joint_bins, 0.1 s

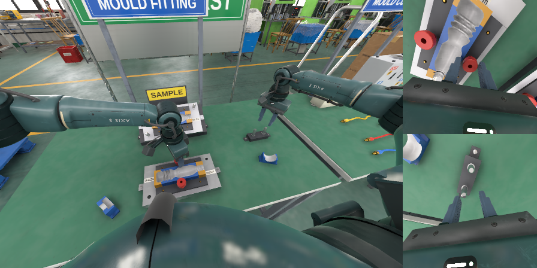R joints 86 63 -91 81 -91 84 77, 500 -422 96, 1 0 -100, 86 51 1, 39. L joints 94 13 -107 99 -88 73 -167, 404 -3 68, -1 0 -100, 95 32 -1, 37. Torso joints 418. Base. Head -14 46. Camera 108 -19 498, 68 -17 -72, -24 -97 0

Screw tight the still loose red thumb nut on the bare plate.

128 128 128 128 128 128 128 90 129 128 126 128 129 126 171 84 128 128 128 128 128 128
